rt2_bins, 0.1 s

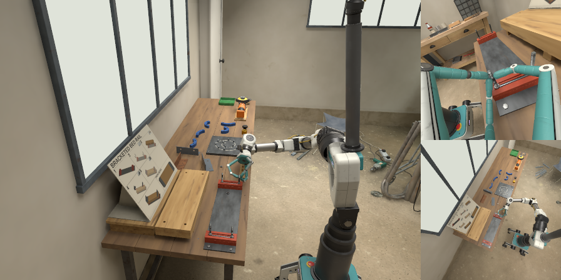R 510 -104 63, 9 93 -36, 61 -33 -72, 9, tips 0 -12 164, 11 7 166, -8 0 166. Base. Camera 432 1161 907, 16 -89 -43, -98 -18 0

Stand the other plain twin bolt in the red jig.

0 128 128 128 128 128 128 227 128 127 129 128 128 128 126 131 129 128 128 128
